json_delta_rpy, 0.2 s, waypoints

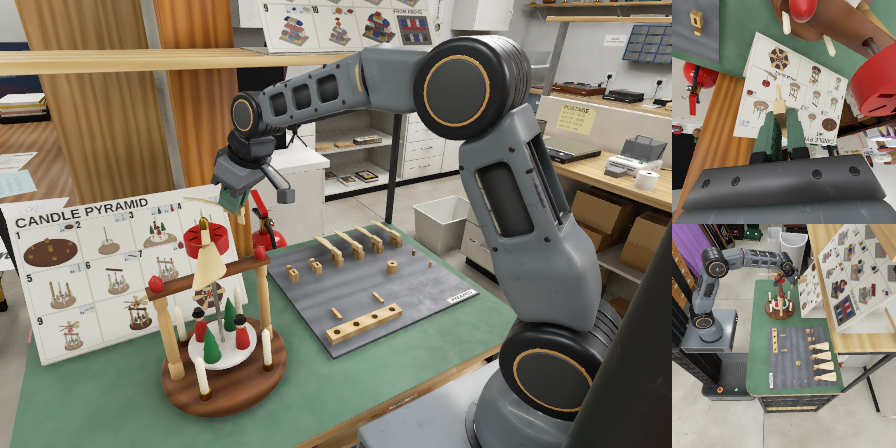R 570 248 317, 35 25 -90, -64 77 -4, 11. Base. Camera -103 389 622, 78 -42 -47, -47 -88 2

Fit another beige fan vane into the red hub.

{"arm": {"position": {"x": -26.2, "y": 45.6, "z": 36.9}, "rotation": {"roll": 0.3, "pitch": -0.4, "yaw": 7.5}, "grip": 0.00}}
